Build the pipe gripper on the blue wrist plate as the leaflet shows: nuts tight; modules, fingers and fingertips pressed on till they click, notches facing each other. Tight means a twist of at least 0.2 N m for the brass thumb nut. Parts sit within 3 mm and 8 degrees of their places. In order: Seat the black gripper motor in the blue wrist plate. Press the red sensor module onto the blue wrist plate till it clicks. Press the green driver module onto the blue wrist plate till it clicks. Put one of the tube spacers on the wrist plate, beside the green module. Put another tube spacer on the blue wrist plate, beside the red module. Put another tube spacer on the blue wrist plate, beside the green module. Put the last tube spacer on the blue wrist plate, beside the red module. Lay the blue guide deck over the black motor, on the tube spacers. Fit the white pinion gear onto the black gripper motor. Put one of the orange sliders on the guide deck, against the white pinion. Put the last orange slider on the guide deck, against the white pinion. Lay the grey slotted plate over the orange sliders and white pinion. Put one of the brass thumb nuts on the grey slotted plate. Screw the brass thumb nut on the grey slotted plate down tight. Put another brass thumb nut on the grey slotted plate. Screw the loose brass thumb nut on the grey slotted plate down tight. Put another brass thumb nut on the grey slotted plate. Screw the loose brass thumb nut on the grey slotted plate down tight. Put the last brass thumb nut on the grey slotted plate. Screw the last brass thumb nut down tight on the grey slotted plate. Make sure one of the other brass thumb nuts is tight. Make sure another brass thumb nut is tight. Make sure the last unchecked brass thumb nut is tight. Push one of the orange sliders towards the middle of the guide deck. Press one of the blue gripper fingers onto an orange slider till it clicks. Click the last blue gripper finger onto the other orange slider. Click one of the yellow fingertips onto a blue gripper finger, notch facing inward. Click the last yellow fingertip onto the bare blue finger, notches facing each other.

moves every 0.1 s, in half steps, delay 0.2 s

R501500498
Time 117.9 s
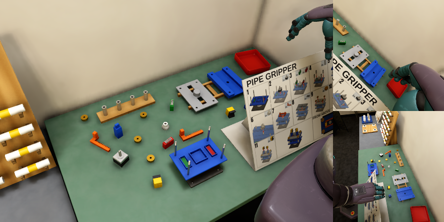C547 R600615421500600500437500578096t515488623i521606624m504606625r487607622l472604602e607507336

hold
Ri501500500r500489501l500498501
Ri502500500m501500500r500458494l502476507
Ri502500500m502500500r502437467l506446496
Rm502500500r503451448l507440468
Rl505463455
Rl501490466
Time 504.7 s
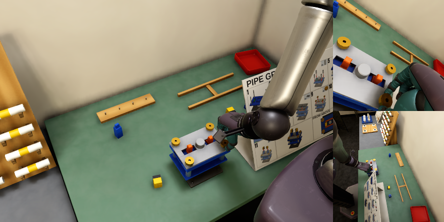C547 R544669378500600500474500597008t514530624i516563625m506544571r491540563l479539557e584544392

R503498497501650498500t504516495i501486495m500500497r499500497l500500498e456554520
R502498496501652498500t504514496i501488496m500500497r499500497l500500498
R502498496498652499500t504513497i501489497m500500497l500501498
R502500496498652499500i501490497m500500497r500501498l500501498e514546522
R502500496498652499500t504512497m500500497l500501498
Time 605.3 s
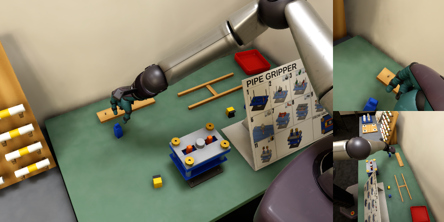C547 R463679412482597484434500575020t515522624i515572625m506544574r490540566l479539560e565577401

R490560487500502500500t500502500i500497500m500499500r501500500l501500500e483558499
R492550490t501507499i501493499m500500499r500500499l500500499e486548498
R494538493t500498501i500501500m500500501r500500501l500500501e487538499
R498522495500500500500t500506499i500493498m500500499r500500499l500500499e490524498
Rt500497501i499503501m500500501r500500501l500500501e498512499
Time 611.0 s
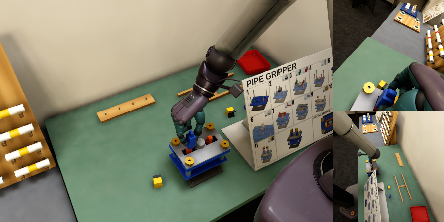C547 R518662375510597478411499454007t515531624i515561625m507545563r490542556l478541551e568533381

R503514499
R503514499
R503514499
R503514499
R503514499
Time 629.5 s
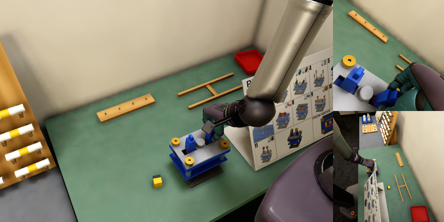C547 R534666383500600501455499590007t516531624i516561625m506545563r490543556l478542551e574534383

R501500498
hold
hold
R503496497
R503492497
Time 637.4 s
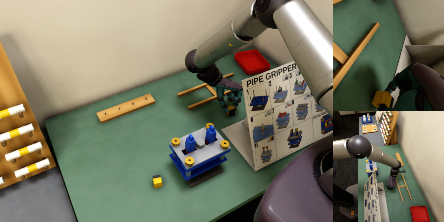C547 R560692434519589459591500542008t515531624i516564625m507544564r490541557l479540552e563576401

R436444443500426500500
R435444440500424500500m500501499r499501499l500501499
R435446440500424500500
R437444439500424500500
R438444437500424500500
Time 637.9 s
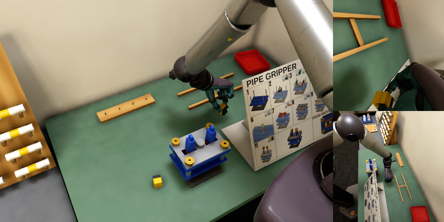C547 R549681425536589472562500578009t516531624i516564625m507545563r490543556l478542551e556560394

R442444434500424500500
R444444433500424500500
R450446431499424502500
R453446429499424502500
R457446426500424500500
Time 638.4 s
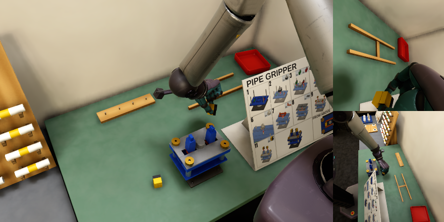C547 R537670414545589494515499599009t516531624i516564625m507545562r490543556l478542551e550544383

R460444423500426500500
R463444420500430500500
R467442417498440499500
R467436408498458499500
R464430399
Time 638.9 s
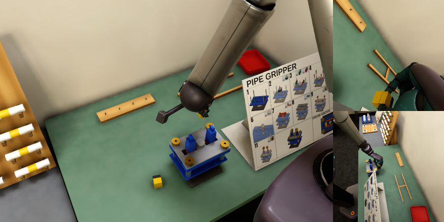C547 R528659400542589516465499594009t516531624i516564625m507545562r490543556l478542551e551531371

R461426391
R463430391
R470460410
R481494435
R490512463
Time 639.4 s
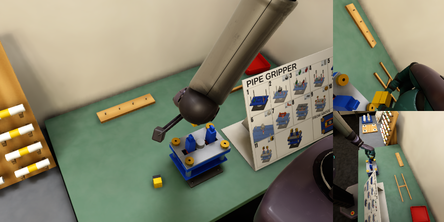C547 R520646381540589522452500588009t516531624i516564625m507545562r490543556l478542551e553520357

hold
hold
hold
hold
R503502499503502499500
R505508498506506496500
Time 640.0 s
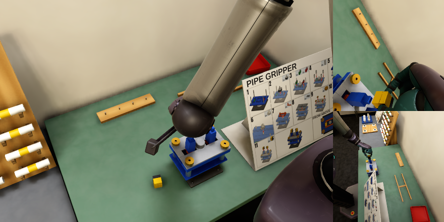C547 R518646374540589521452500588009t516531624i516564625m507545562r490543556l478542551e550520354

R505512498509508495500
R505514498
R503514497
R504514500
R503514499
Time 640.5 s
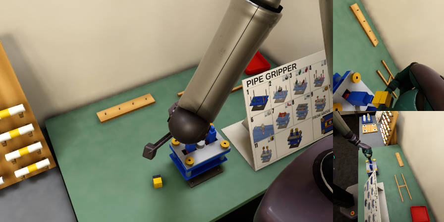C547 R518648374543587523455498589009t516531624i516564625m507545562r490543556l478542551e546522355

R503514499t504521493
R503514499
R503514499500498500500
R503514499500496500500
R503516499
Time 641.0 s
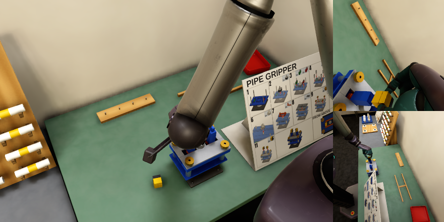C547 R518651374543587524455498589009t517531624i516564625m507545562r490543556l478542551e543525356

R503516499500496500500
R503516499500496500500
R503516499
R504520500
R504522500
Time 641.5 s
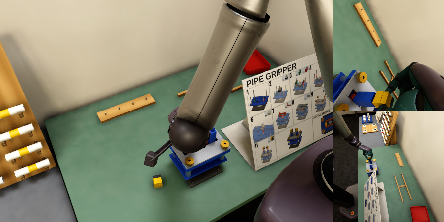C547 R518654374543587525453498588009t516531624i516564625m507545562r490543556l478542551e541527357

R504522500
R503520497
R504498500t503521493
hold
hold
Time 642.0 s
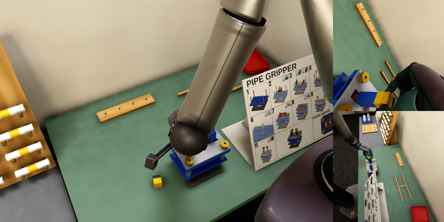C547 R518655374542587526453497588008t514531624i515564625m507545562r490543556l478542551e539528358

hold
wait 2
R504496500
R505492498
hold
R503494499
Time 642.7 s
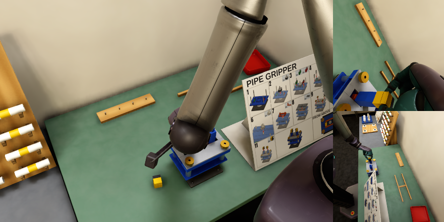C547 R518655374542587525453498588009t515531624i516564625m507545562r490543556l478542551e540528357

hold
Rt501522492
hold
hold
R503498499t503532486i505469485m500500501l501500501
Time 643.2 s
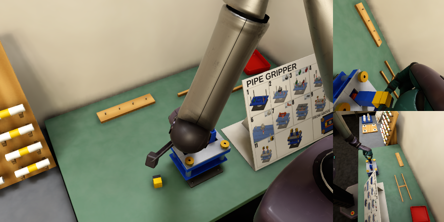C547 R518654374543587525453498588009t515531624i516564625m507545562r490543556l478542551e541527357

R503500499t502529488i504471488
R503502499t500510497i501490497m500499500l500499500
Rt500498500i500501500m500500499l500500499
Rt500496500i500503500
Rt500495500i500505500
Rt501494500i500506500m500499505r500498504l501498504
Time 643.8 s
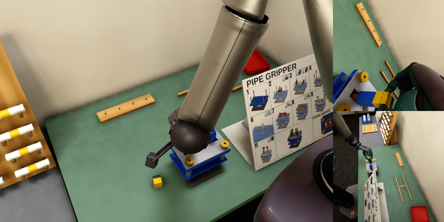C547 R518654374542587525453498588011t515529624i516565625m507545562r490543556l478542551e541527357

Rt500496500i499503500m500498507r500499504l500499503
Rm500499508r500498507l501498505
R503496499m499500506
R499482497m499500505r500500504l500500502
R492468494t500497500i500503500m500500502r500500502l500500502
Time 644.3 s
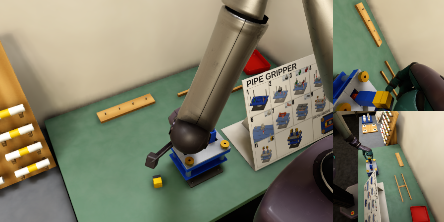C547 R518655374542587525453498588018t515524624i515571625m507543569r490541560l478540554e540527357

R466470478m500500502r500500502
R439484464
R429512457500502500500r500500501l501500502
R437534461499506502500
R455540473498522505500
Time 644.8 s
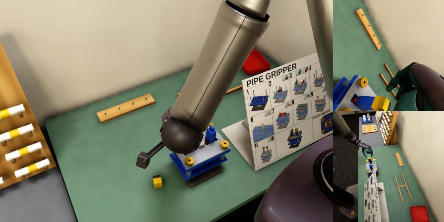C547 R512651371542587525453498588023t515521624i515574625m506543574r490540565l478539558e541525355

R471538482495540511500
R482532492493554515500
R485532493494560517500
R487532494496562518500
R489532495497562516500
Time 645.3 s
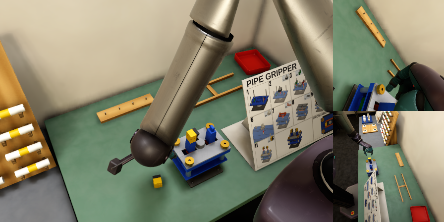C547 R504658366542590514472498596023t515521624i515574625m506543574r490540566l479540559e531534356

R491532496499562517500
R491532496501562518500
R492532494503562519500
R492532494503562519500
R494532493503562517500
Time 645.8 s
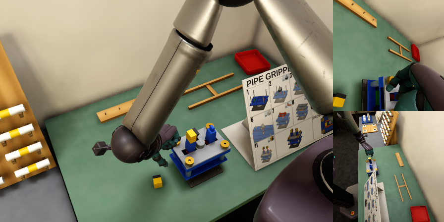C547 R501665364533594497515498599023t515521624i515574625m506543574r490540566l479540559e527541359

R494532495506562516500
R494534493507562514500
R493534492509562515500
R493534492511562516500
R493534492511562514500
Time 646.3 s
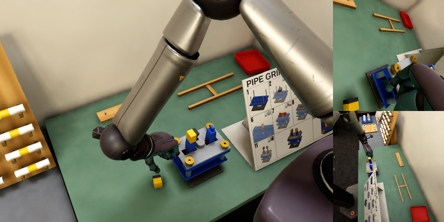C547 R498672362519598489555499584023t515521624i515574625m506543574r490540566l479540559e524548362

R494534493512562512500
R497534492512562512500
R499534493515562511500
R498536495516562509500
R500536496515554507500
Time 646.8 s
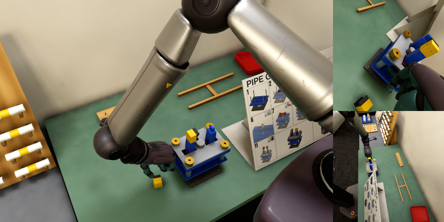C547 R496679361506600492584500554023t515521624i515574625m506543574r490540566l479540559e521556364

R502536496511544505500
R503526497507528503500
R503514499
hold
hold
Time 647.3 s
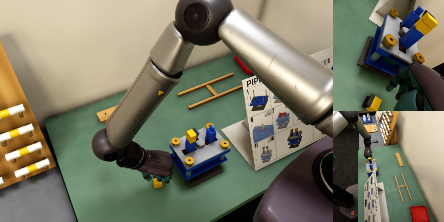C547 R496686361500600500597500524023t515521624i515574625m506543574r490540566l479540559e518562365

hold
R502512501499502502500
R501524503
R501536503t500506499i500494499m500500499
R502540501t500502500i500497500m500501500
R503536499t501507499i501492499m500500499r500500499l500500499
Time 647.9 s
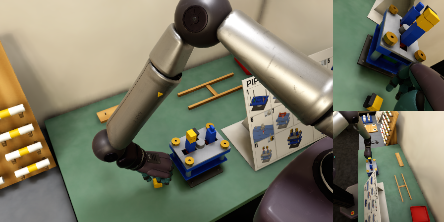C547 R496687361500600500597500522023t515521624i515574625m506543574r490540566l479540559e518564365

R503528499t500498500i500501500m500500501r500500501l500499500
Rt500498501
R502508501r500500501l500500501
hold
Rt500505500i499497500
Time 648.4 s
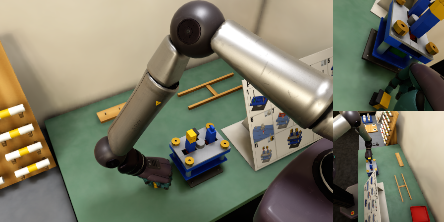C547 R495694361500600500597500522018t515524624i516570625m506543574r490540566l479539559e516570365

Rt500506500
Rt500506500i500497500
Rt500505500i500496500
Rt500504500
Rt500504500i500496500
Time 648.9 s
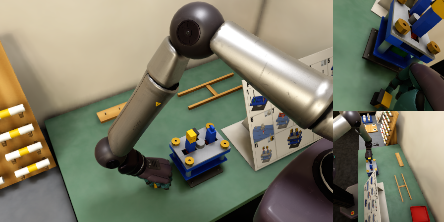C547 R495695361500600500597500522013t515528625i515568625m506543575r490540566l478539560e516570365

Rt500504499m500500499r500500499
Rt501512496i502488497m500500497r500500497l501500498
Rt502520492i503480493
Rt502521492i503479492m500500497r500500497l501500497
Rt502521492i504478492m500500497r500500497
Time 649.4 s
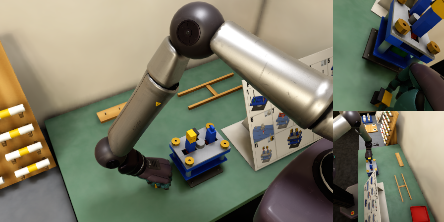C547 R495695361500600500597500522008t515532624i515566625m506543573r490540565l479539559e516570365

Ri504478492m500500497r500500497l501500497
Rm500500497r500500497
Rm500500497r500500497l500500498
Rm500500497r500501497l500500498
hold
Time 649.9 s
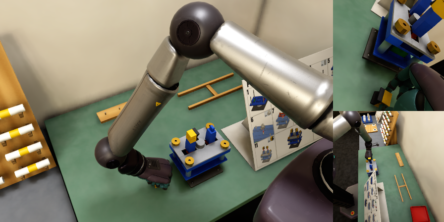C547 R495695361500600500597500522007t515532624i516565625m506544568r490540560l479539555e516570365

Rm500500497r500501498l500501498
R503494499
R503478499500494500500
R503454499500486500500m500501499r500501499l500501499
R502424501500466500500
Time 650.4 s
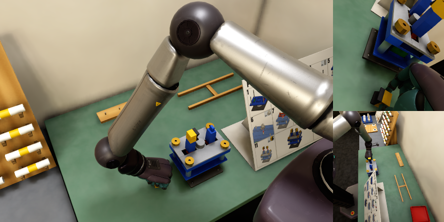C547 R495694361500600500597500522007t515532624i516565625m506544564r490541557l478540552e516570365

R502398501500448500500e521404472
R504382502500432500500r499501499l500501500
R504376500500426500500
R510374502500424500500
R515376507500424500500
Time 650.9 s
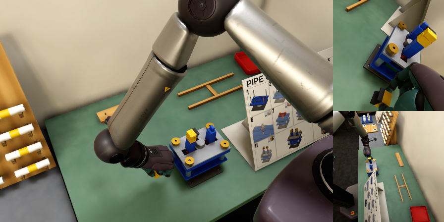C547 R495678361499600499587501549008t515532624i516565625m506545563r490542556l478542551e519556362

R528378515502424501500
R541384521502422501500
R557392530503422499500
R570402536501422498500
R581416545501424498500t503521493r500501500
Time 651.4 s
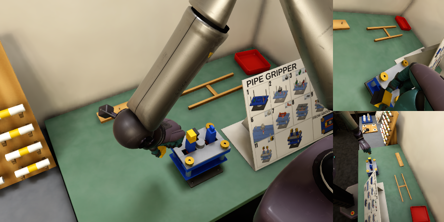C547 R499654363499600499550501586008t515532624i516565625m506545563r489543556l478542551e534532357

R592430550502424501500
R601454554502424501500
R604476556502424501500
R602502552501428498500
R595522547501434498500e576486508
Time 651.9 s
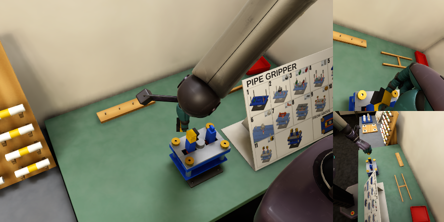C547 R515640373499600500500500600008t516532624i516565625m506545563r490543556l478542551e560513349

R586534538501440498500e563504539
R571542532500448500500e553518563
R550536520499462502500
R528524510499476502500
hold
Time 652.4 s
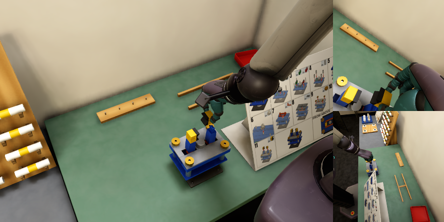C547 R532644382500600500459500591008t516532624i516565625m506545563r490543556l478542551e576510350

hold
hold
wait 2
R501502498502504501500
R502506495504512500500
R503510493504516500500
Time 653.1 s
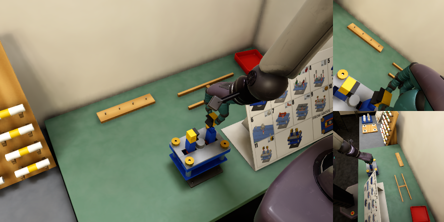C547 R534647383500600500452500588008t516532624i516565625m506545563r490543556l478542551e579512356

R502512495
R503512497
R503514497
R503514499
R501514498
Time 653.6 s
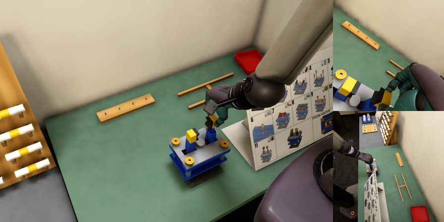C547 R535649382500600502458498591008t516532624i516565625m506545563r490543556l478542551e576514359

R501514498
R503514499501498498500
R503514499500496500500
R502514501500494500500t504521492
R502516501500494500500
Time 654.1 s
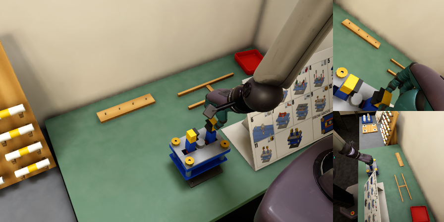C547 R535652382500600502458498591008t516532624i516565625m506545563r490543556l478542551e574516363

R502518501
R503516499
R503516499
R503520499
R501522498
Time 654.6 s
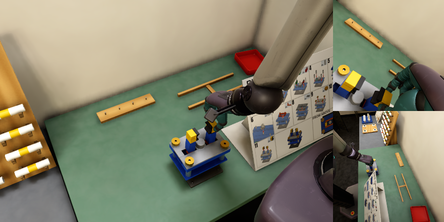C547 R535654382500600502455498589008t517532624i516565625m506545563r490543556l478542551e574519367

R500518500
R501516498
R500498500t501522493
hold
R501500498
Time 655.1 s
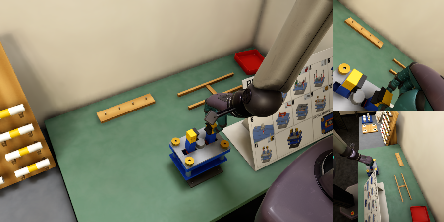C547 R535655383500600503455498589008t517532624i516564625m506545563r490543556l478542551e573521369

hold
R503502499
hold
R503500499
R503496499
R503492499
hold
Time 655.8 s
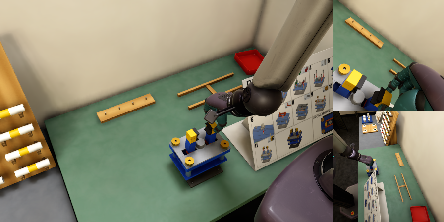C547 R535655383500600502455498589008t516532624i516564625m506545563r490543556l478542551e574520368

hold
hold
R501498498
R501500498t501520493i502481494
R501502498t501507498i501493498
Rt500499500i500501500
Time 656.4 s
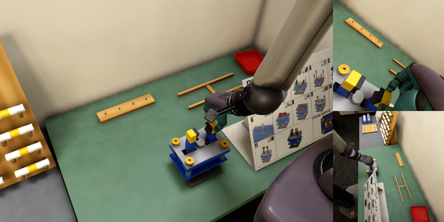C547 R535654383500600502455498589008t516532624i516565625m506545563r490543556l478542551e574519367

Rt500497500i500503500
Rt500495500i500504500
hold
Rt500495500i500501500m500499502r500499502l500499501
Rm500499506r500498503l501498503
